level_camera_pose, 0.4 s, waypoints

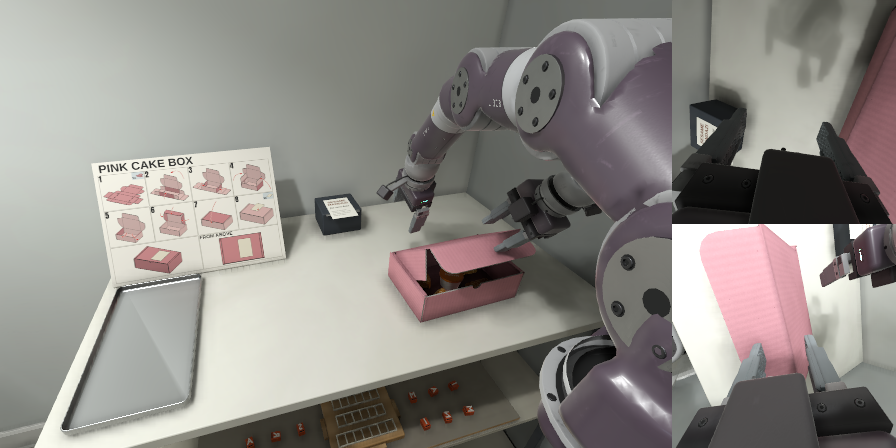R 318 368 553, -33 82 47, -20 -54 82, 50. L 178 427 740, -1 91 42, 30 40 -86, 90. Base. Camera 1418, 0 53 85, 100 1 0
R579592388467582547480446582050 L544607435499591542530540414090 B500500500

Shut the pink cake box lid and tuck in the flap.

R579592389468582547479446581051 L560616438503591542532539414090
